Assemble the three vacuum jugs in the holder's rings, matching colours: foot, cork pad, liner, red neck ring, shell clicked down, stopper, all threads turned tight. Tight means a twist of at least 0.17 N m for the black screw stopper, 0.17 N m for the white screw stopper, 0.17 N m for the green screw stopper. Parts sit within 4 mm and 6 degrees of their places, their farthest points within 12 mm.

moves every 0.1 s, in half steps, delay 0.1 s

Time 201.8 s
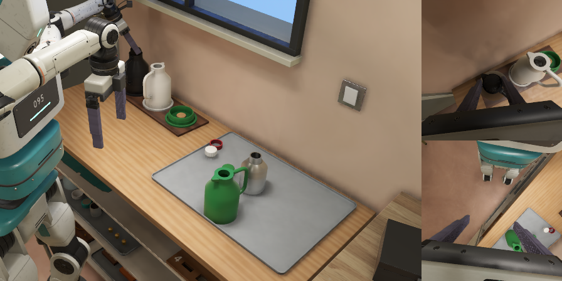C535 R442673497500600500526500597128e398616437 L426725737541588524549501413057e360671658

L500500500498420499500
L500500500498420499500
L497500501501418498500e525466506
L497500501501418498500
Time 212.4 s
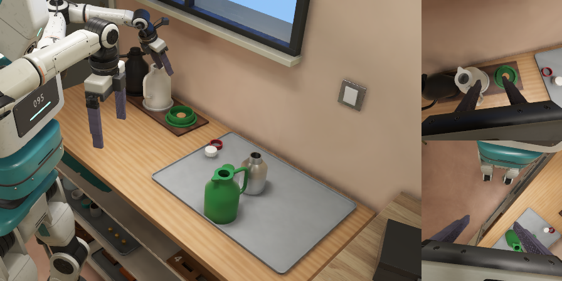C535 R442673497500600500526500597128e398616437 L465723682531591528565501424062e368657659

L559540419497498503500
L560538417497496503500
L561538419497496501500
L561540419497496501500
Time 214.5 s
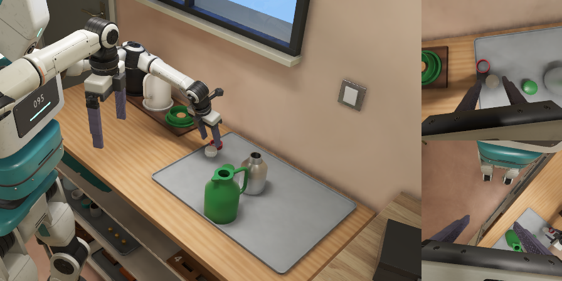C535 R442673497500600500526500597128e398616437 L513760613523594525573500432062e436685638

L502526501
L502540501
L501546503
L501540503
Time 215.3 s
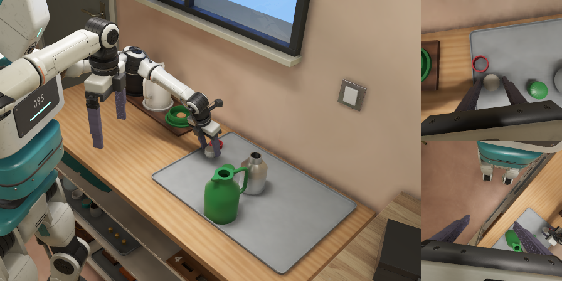C535 R442673497500600500526500597128e398616437 L513772613523594525573500432062e437689636

L500500500500500500477
hold
hold
hold
hold
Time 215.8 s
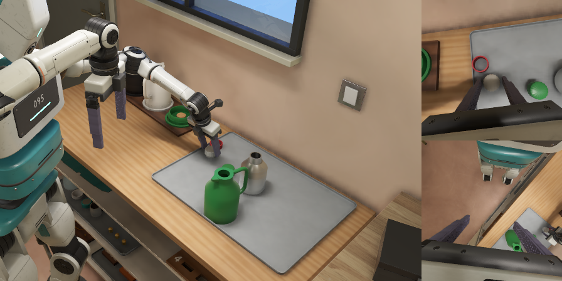C535 R442673497500600500526500597128e398616437 L513772613523594525573500432049e437689636

hold
hold
L500500500500500500492
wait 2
L500486500500500500490
L500470500
L496454507500496500500
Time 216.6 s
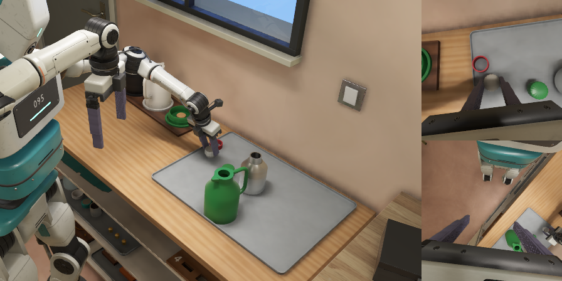C535 R442673497500600500526500597128e398616437 L513771613523594525573500432045e437689636

L487446519500492500500
L471448543500484500500
L455452565500476500500
L446454579499472502500
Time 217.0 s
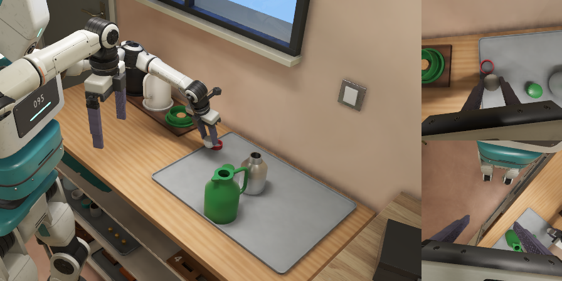C535 R442673497500600500526500597128e398616437 L510760618522594526577500436044e433685640

L445452583499470502500
L443450582500470500500
L443450582500470500500
L443450582499468502500
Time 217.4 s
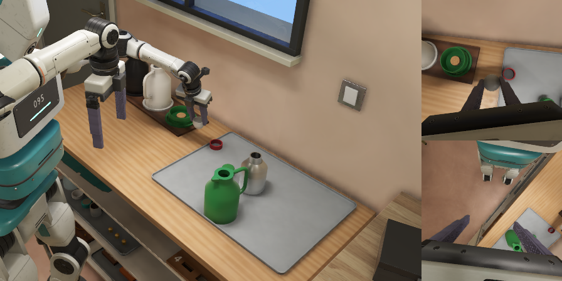C535 R442673497500600500526500597128e398616437 L499750636516594530589499455044e422678650

L443452582499468502500
L443452582502470501500
L443450582502470501500
L443450582500470500500
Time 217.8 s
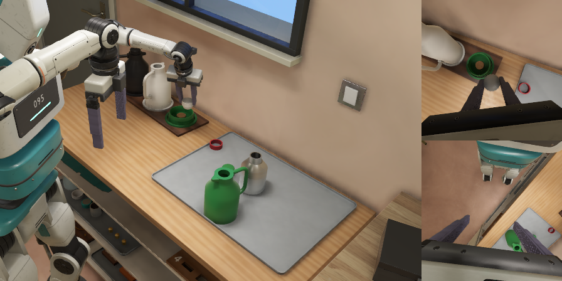C535 R442673497500600500526500597128e398616437 L487739654508594532597499476044e410671656

L443450582499468502500
L443450582501468503500
L443452580502470501500
L443450580500470500500
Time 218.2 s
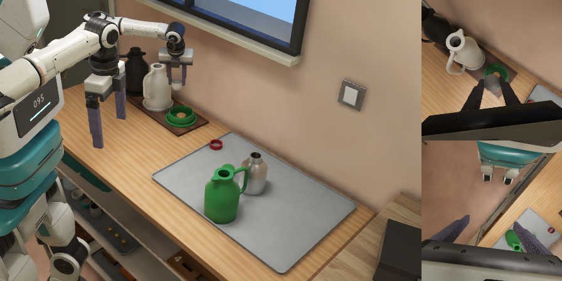C535 R442673497500600500526500597128e398616437 L474728672500594533600500500044e400667659

L442452579500470500500
L441458581502468501500e473498504
L443466580502470501500
L454482567502474501500
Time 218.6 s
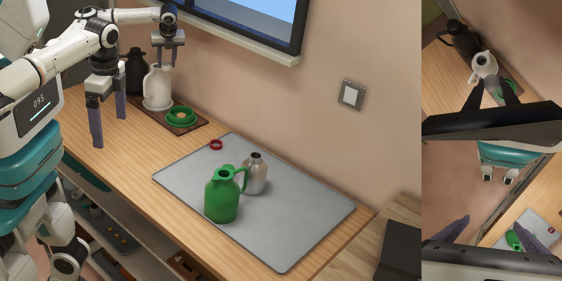C535 R442673497500600500526500597128e398616437 L464719688494594532598500520044e393664661

L464498551502480501500
L480512529
L492522510500496500500
L499518502
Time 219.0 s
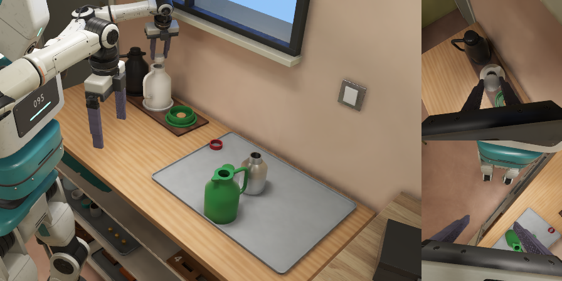C535 R442673497500600500526500597128e398616437 L454716701488594531593500537044e391664661

hold
hold
hold
L497500508
L492502516
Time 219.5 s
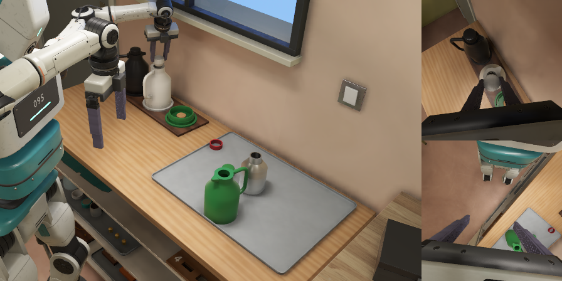C535 R442673497500600500526500597128e398616437 L454719702488594531593500538044e391664661

L491502520
L492502518
L496508511
L499518504
